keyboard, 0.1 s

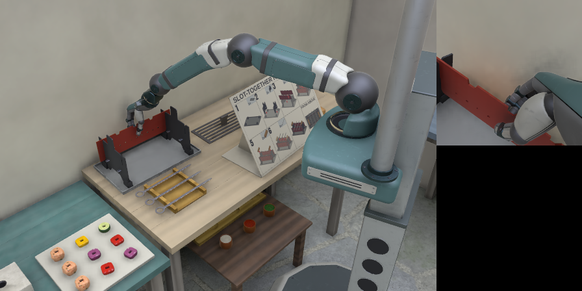R -331 937 1398, -13 97 -22, -70 7 71, 21, tips 15 29 124, 21 65 126, 4 64 125. Base. Camera 1042, -1 59 81, 100 2 0

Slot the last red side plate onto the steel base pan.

> r2 x1
